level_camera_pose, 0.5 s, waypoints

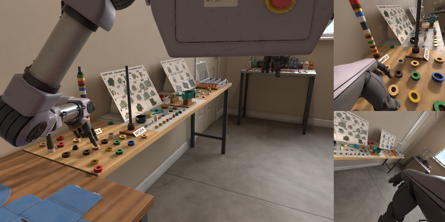R 409 140 934, 0 100 0, 0 0 100, 96, tips 15 -12 123, 26 105 124, 5 106 125, -16 106 122, -40 102 103. L -311 401 897, 36 93 9, 34 -4 -94, 36, tips 15 -11 124, 24 -80 125, 5 -44 74, -11 -40 66, -27 -38 59. Base. Camera 445, -1 30 95, 100 2 0
R602535483500600500500500600096t500500500i500500500m500500500r500500500l500500500 L422600474536593509534496406036t500500500i500500500m500500500r500500500l500500500 B500500500

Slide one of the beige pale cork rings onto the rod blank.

L422603475536593509534496406031t500495500i500505500r500500499
